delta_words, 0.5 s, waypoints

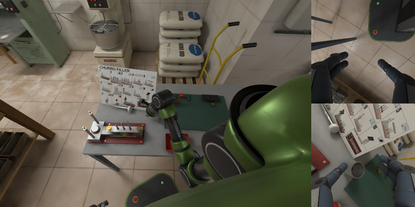R -20 650 453, -7 72 69, 51 -57 64, 74, tips 0 -46 146, 12 45 147, -12 45 146. L -242 839 -79, -11 96 25, 38 27 -88, 70, tips 0 44 145, 12 -43 147, -12 -43 147. Base. Head -28 54. Camera 1656, 0 81 58, 100 0 0

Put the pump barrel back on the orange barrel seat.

R right 10 down 12 away 3 tipnear 23 cw 27 tipleft 23 close 1t500500500i500500500m500500500 L right 0 tipaway 0 open 1t500500500i500500500m500500500
